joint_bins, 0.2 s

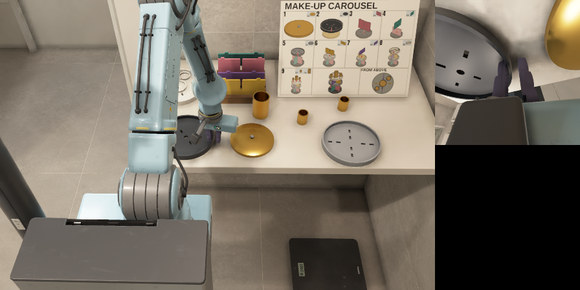R joints 2 45 -15 129 52 15 -60, 436 -96 21, 0 0 -100, -20 -98 0, 15. Torso joints 533. Camera -460 -169 996, 66 4 -75, 3 -100 -3

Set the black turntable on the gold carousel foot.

128 128 128 128 128 128 128 0 128
